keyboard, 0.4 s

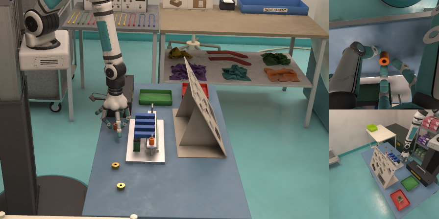R -170 960 1736, 0 100 0, 85 0 52, 32, tips 0 -24 147, 112 -36 130, 14 20 146, -14 20 146, -112 -36 130. Base. Camera 1802, 2 45 89, 100 -4 0

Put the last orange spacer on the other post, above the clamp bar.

> f1 x1 thumb 0 2 0 ring 1 -1 0
